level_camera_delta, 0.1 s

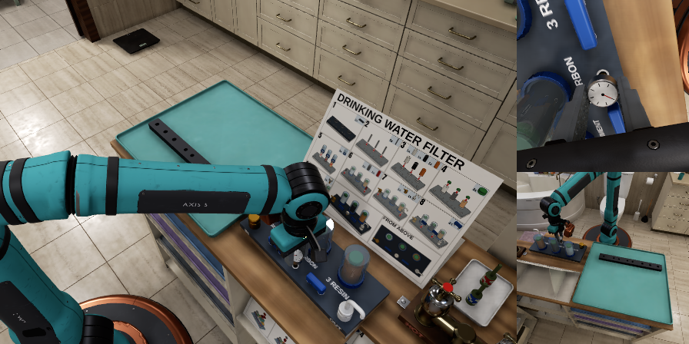R 63 760 437, 0 100 0, -83 0 -56, 31. Camera 844, -2 74 67, 100 3 0

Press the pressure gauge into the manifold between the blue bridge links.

R500506501500500500490
